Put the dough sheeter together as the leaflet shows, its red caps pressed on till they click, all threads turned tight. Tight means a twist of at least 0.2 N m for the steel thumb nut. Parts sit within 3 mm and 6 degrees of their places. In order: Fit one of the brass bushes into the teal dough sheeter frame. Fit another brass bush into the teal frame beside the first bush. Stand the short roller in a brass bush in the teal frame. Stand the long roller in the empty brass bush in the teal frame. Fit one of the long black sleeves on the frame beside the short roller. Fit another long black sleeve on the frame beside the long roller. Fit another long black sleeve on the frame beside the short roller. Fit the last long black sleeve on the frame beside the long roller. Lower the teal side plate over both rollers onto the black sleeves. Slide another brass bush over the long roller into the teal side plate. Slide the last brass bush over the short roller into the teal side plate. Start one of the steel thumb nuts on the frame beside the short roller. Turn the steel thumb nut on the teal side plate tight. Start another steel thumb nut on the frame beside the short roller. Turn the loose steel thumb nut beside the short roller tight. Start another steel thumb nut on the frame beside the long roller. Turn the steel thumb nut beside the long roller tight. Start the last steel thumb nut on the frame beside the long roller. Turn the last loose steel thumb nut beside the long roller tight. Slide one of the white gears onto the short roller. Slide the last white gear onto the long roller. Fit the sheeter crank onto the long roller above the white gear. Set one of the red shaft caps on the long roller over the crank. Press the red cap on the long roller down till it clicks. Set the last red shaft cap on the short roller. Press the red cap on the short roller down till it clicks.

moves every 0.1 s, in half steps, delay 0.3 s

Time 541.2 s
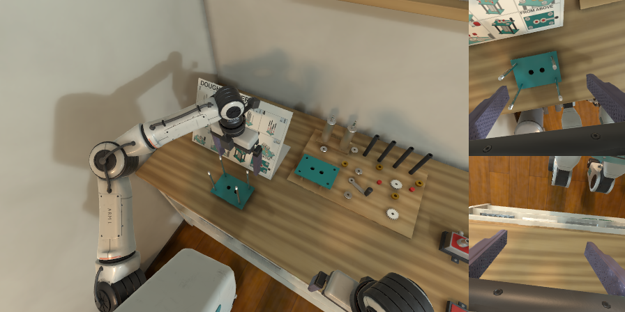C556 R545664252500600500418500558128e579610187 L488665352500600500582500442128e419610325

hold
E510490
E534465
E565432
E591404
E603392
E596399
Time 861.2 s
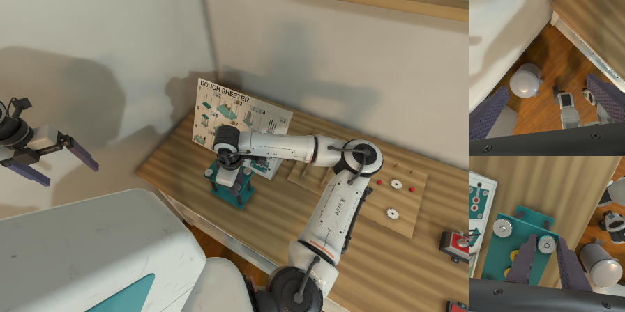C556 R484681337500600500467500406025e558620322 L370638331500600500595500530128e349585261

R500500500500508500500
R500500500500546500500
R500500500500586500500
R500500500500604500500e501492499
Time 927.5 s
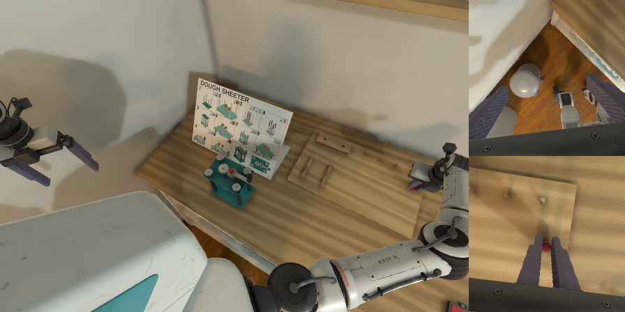C556 R646715347515596523585500447015e590631276 L370638331500600500595500530128e350586261

R419436504500484500500
R409442502500482500500
R402448504500482503500e504498466
R399454503498480504500e501504477
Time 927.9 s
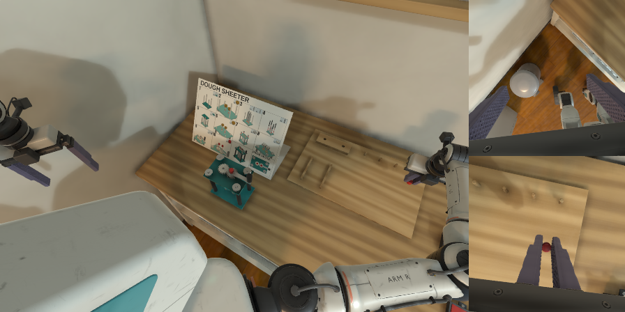C556 R635701348514596524588499453015e592630266 L370638331500600500595500530128e350586261

R398460505499480501500
R395464505499480501500
R395466505500480503500
R395468505498480504500
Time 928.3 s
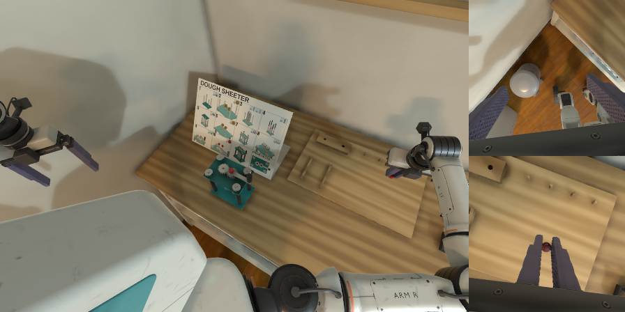C556 R611688349510596527595499467015e593629257 L370638331500600500595500530128e349586261

R394470503497480503500e501504516
R392472505499480501500e499506523
R392472505500480503500e499502528
R392474505500480503500e499500534
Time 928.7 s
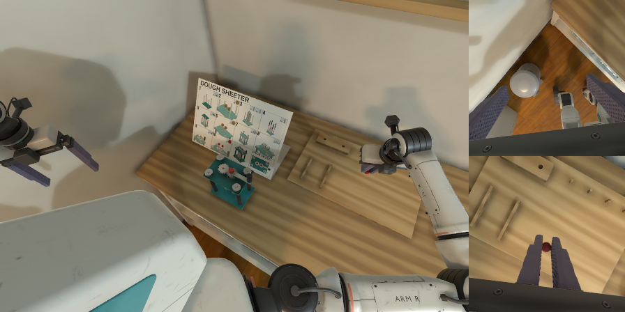C556 R588681350506596527598499482015e593628258 L370638331500600500595500530128e350586261

R394476506499480501500e497500544
R392478505499480501500
R392478505500480500500
R394478503500482500500
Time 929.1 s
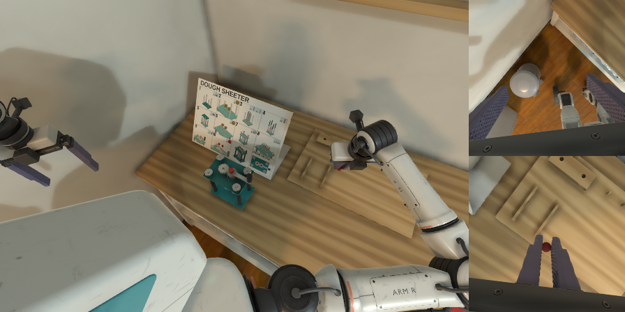C556 R564674351501596528600500497015e592629265 L370638331500600500595500530128e349586261

R394480503500482503500
R392482505500480503500
R391484503499480501500
R391486503500480500500
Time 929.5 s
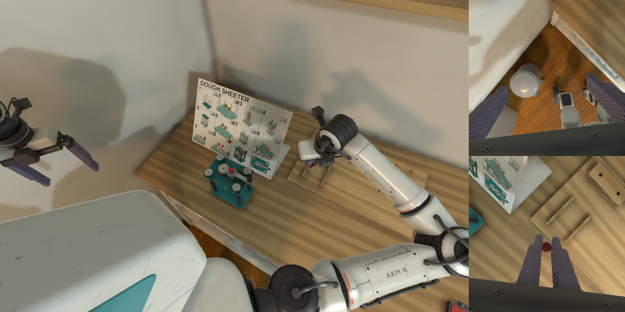C556 R540670351497596528599500512015e589627279 L370638331500600500595500530128e349586261

R392488505500480500500
R392488505500480500500e449488580
R391490503500482503500
R391492503500482503500
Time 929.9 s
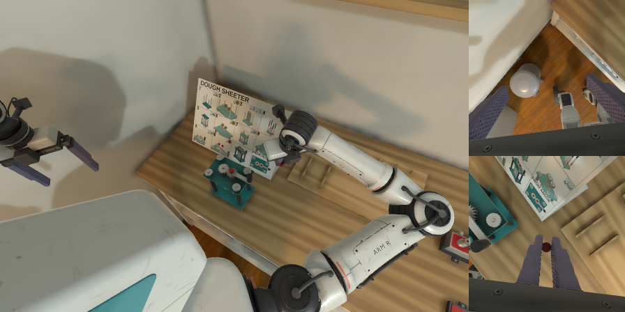C556 R519667352494596527597499525015e584627293 L370638331500600500595500530128e349586261

R391500503501482501500
R392506505501482501500
R404514505500486500500
R423522503500492500500
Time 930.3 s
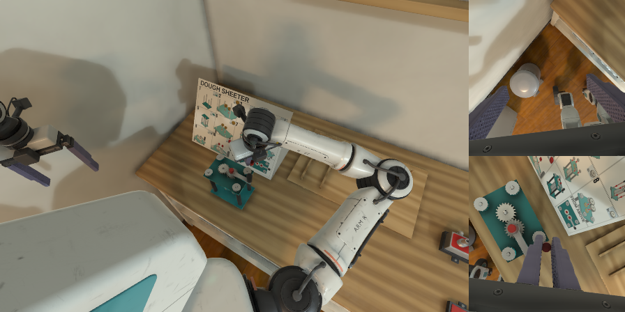C556 R494665353490596525592500539015e571624311 L370638331500600500595500530128e350586261

R452528501
R480528499500498503500
R494520500
hold
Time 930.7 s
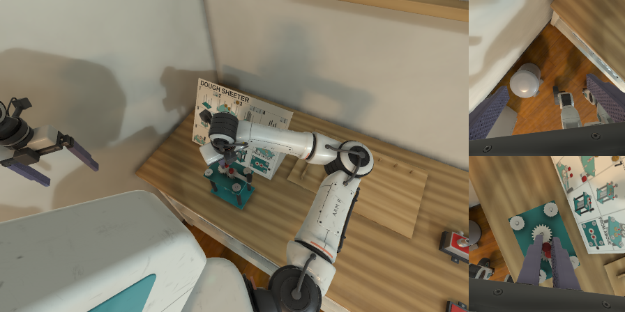C556 R475669354488596524589499547015e555624324 L370638331500600500595500530128e350586261

hold
hold
R498502507
R495506513
R495508513
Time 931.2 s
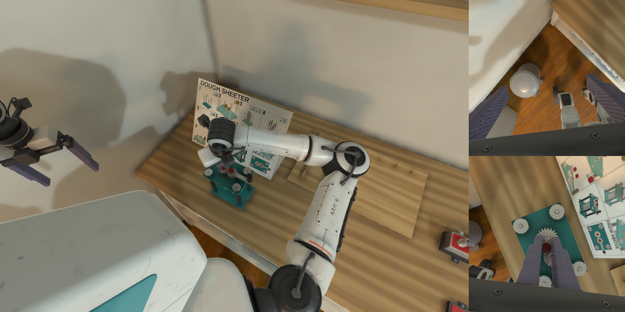C556 R473672354487596524588500547015e554626324 L370638331500600500595500530128e350586261

R495510510
R497510506
R499510501
R500508500
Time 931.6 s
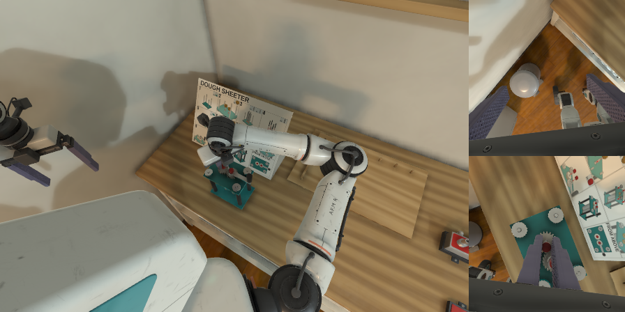C556 R472673356487596524588500547015e553627325 L370638331500600500595500530128e350586261

R500508500
R500510500e501496499
R500508500
R500504500
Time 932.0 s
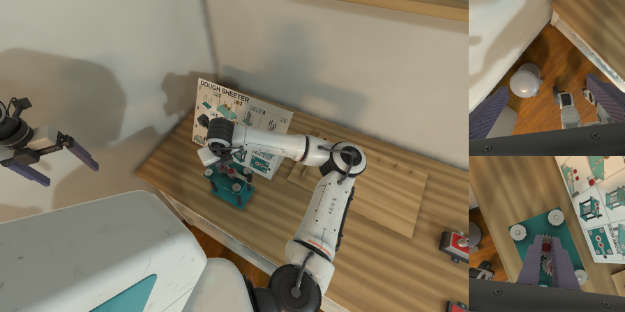C556 R472675356487596524588500547015e553627325 L370638331500600500595500530128e350586261

hold
hold
R500504500500500500510
hold
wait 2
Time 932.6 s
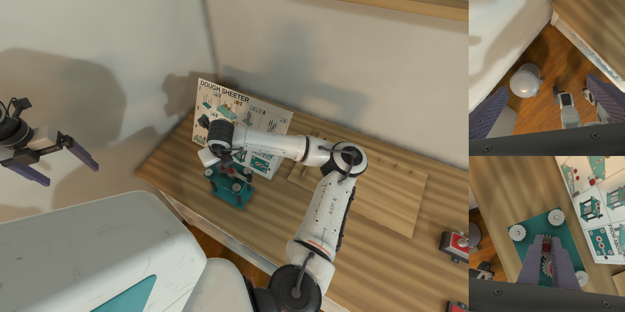C556 R472676356487596524588500547015e553627325 L370638331500600500595500530128e350586261

hold
hold
R501490499
R501476499
R501476499493500496500
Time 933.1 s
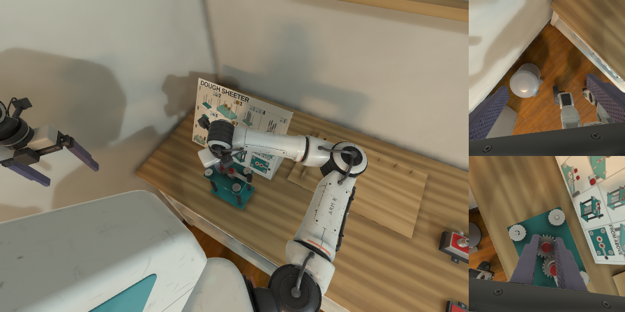C556 R472677356487596524588500547025e553627325 L370638331500600500595500530128e349586261

R502490496479500489500
R502498496471500483500
R503500494470500482500
R503500494476500486500
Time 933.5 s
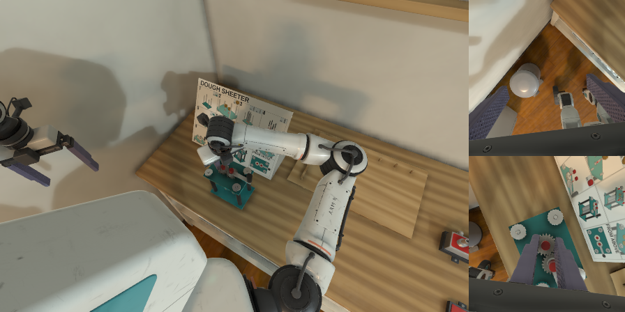C556 R472673356489597520588500547025e550625327 L370638331500600500595500530128e350586261

R502502496489500494500
hold
R500500500
hold
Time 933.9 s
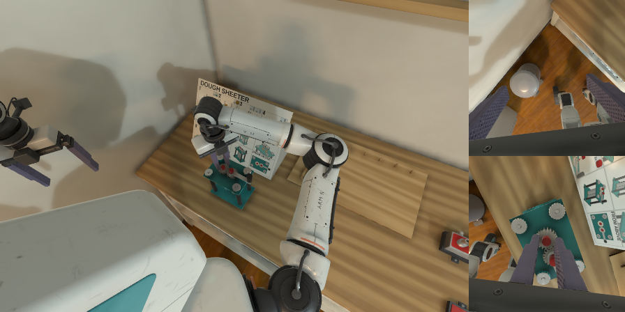C556 R473673355500600501588500547025e542624330 L370638331500600500595500530128e350586261

R500500500500500500475
R500500500
hold
hold
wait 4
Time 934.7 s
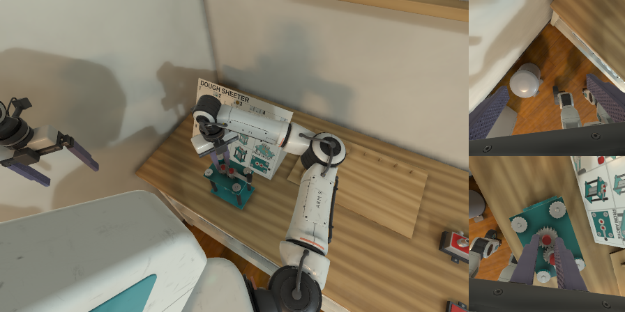C556 R473673355500600500588500547025e542624330 L370638331500600500595500530128e350586261

R500504500
R500510500
R500514500
R500514500
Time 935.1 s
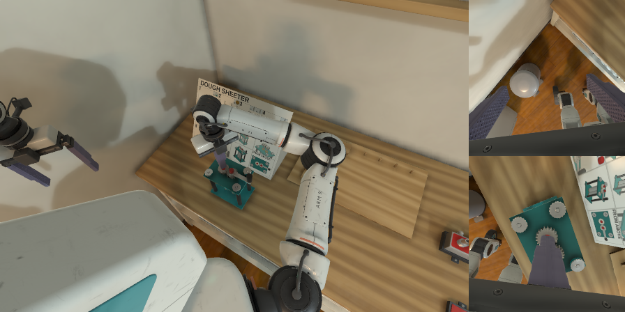C556 R473673355500600500588500547000e542624330 L370638331500600500595500530128e350586261

R500516500
R500520500
R501524501
R501528501
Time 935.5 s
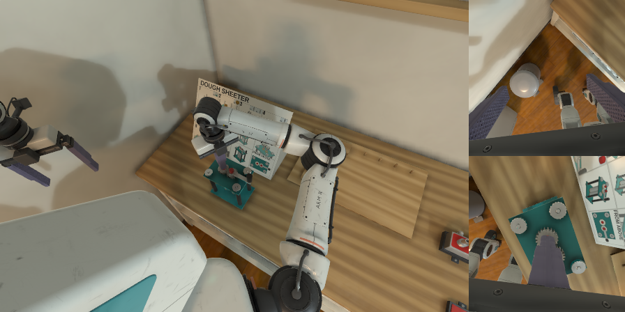C556 R473675355500600500588500547000e542625330 L370638331500600500595500530128e350586261

R501532501
R501536501
hold
hold
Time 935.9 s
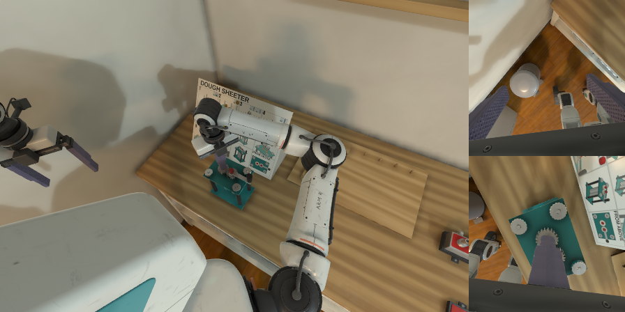C556 R473675355500600501588500547000e542625330 L370638331500600500595500530128e349586261

R503518500
R503500500
R500478500
R500460500e500468497
R500470500
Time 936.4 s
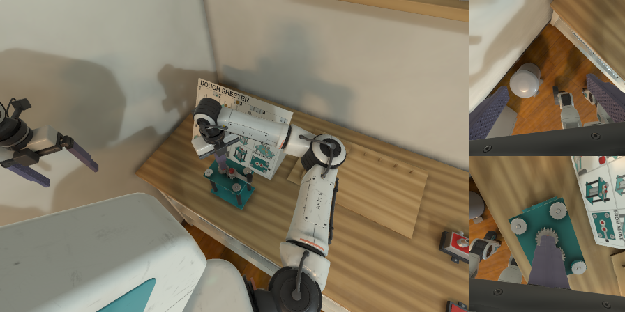C556 R473675355500600500588500547000e542625330 L370638331500600500595500530128e349586261

R500490500
hold
hold
hold
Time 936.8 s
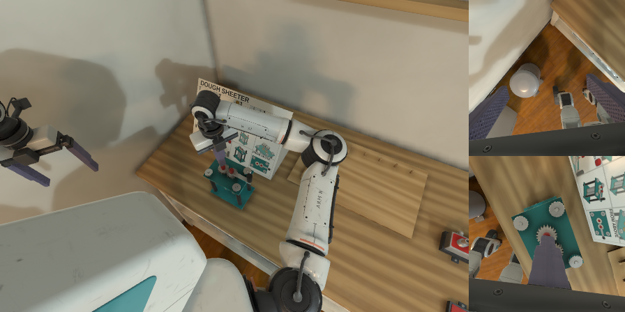C556 R473669355500600500588500547000e541621330 L370638331500600500595500530128e350586261

hold
hold
R500502500
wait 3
R500488500500500500540e499484499
R500472497500500500540e503468494
R502456496500500500540e502462493
